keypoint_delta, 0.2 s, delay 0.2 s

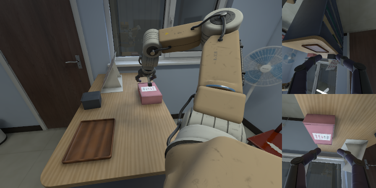R 26 278 640, -5 72 69, -99 5 -12, 44, tips 0 -30 146, 0 30 147. L -496 359 69, 32 59 74, -95 16 27, 38, tips 0 27 146, 0 -27 147. Base. Head -60 30. Camera 1346, 0 51 86, 100 0 0

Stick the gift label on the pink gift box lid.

R535552563475503497522499503t500514498i500484498 L501500502504499498496501501t500499499i500500499 B500500500 E501500
